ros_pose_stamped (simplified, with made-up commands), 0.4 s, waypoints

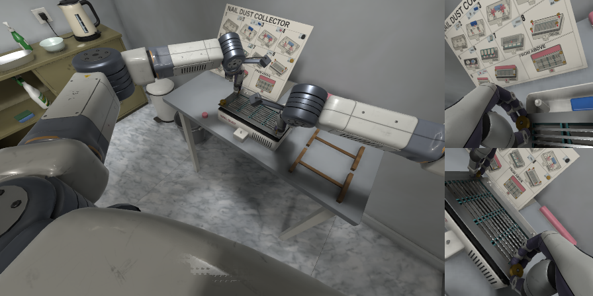R 535 1 92, 0 0 -100, 100 3 0, 14, tips 12 34 123, 24 61 125, 5 66 125, -11 42 56, -22 42 51. L 693 207 92, 0 0 -100, -98 -20 0, 17, tips 15 -31 123, 24 -63 125, 6 -62 124, -10 -43 56, -22 -42 51. Base. Head 23 54. Camera 116 29 520, 54 23 -81, 39 -92 0
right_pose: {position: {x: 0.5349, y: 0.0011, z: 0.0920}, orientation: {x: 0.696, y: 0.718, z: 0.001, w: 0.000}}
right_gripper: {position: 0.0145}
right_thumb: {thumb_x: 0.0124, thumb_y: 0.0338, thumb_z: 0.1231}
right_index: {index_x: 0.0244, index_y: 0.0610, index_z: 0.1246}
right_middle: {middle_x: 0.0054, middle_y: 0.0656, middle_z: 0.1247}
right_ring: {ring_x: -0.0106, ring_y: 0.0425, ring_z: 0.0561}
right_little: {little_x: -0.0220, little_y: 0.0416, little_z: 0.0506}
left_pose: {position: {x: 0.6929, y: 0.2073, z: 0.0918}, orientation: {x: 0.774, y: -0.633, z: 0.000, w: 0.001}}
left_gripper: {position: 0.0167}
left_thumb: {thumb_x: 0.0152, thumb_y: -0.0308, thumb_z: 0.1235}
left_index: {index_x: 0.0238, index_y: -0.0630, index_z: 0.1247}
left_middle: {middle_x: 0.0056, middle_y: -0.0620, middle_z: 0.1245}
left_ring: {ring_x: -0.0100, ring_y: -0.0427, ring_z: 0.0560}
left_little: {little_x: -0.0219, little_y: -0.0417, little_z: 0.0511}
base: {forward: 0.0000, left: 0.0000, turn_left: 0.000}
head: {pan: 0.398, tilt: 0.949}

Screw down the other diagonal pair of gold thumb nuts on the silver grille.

right_pose: {position: {x: 0.5362, y: -0.0023, z: 0.0919}, orientation: {x: 0.515, y: 0.857, z: 0.000, w: 0.001}}
right_gripper: {position: 0.0315}
right_thumb: {thumb_x: 0.0128, thumb_y: 0.0225, thumb_z: 0.1234}
right_index: {index_x: 0.0246, index_y: 0.0713, index_z: 0.1249}
right_middle: {middle_x: 0.0048, middle_y: 0.0749, middle_z: 0.1248}
right_ring: {ring_x: -0.0105, ring_y: 0.0425, ring_z: 0.0591}
right_little: {little_x: -0.0220, little_y: 0.0406, little_z: 0.0536}
left_pose: {position: {x: 0.6937, y: 0.2058, z: 0.0907}, orientation: {x: 0.774, y: -0.633, z: 0.000, w: 0.001}}
left_gripper: {position: 0.0020}
left_thumb: {thumb_x: 0.0171, thumb_y: -0.0459, thumb_z: 0.1195}
left_index: {index_x: 0.0219, index_y: -0.0539, index_z: 0.1218}
left_middle: {middle_x: 0.0065, middle_y: -0.0578, middle_z: 0.1238}
left_ring: {ring_x: -0.0104, ring_y: -0.0433, ring_z: 0.0559}
left_little: {little_x: -0.0214, little_y: -0.0410, little_z: 0.0514}
